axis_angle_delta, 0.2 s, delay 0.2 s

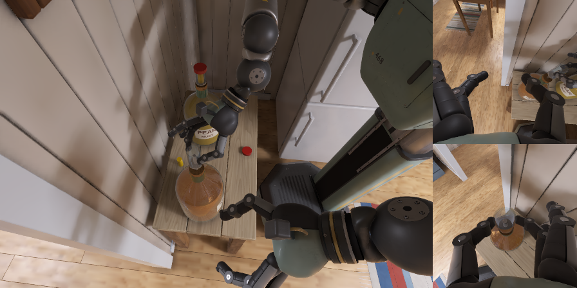R 635 119 398, 62 42 -67, 57 -82 1, 31, tips 0 -25 145, 23 78 145, 0 24 146, -23 78 145. L 587 348 506, 81 -14 -57, -17 -99 0, 60, tips 0 40 145, 23 -102 129, 0 -38 146, -23 -103 129. Base. Camera 612 402 888, -5 -53 -85, -100 10 0

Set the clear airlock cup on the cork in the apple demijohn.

right position: 0.0 0.0 -0.2; gripper: 1.6; thumb: 0.0 1.6 -0.5; index: 0.0 0.0 0.0; middle: 0.0 -2.4 -0.9; ring: 0.0 0.0 0.0
left position: 0.0 0.0 0.0; gripper: 6.1; thumb: 0.0 0.0 0.0; index: 0.0 0.0 0.0; middle: 0.0 0.0 0.0; ring: 0.0 0.1 0.0
base: 0.0 0.0 0.0
